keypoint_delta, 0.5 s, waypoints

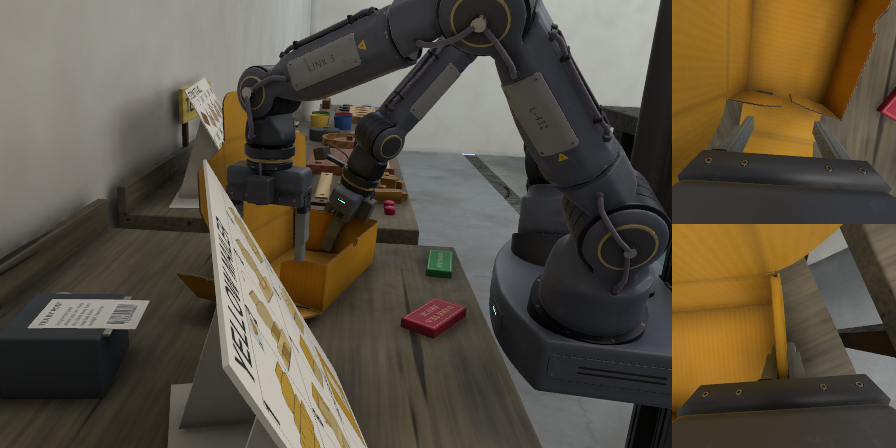R 6 370 1092, -34 93 14, 36 0 93, 9. L -84 298 842, 0 100 1, 96 0 -26, 85. Base. Camera 394, 1 29 96, 100 -5 0

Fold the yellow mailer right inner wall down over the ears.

R506501520499499494491499487 L516476453472495552555504476 B500500500
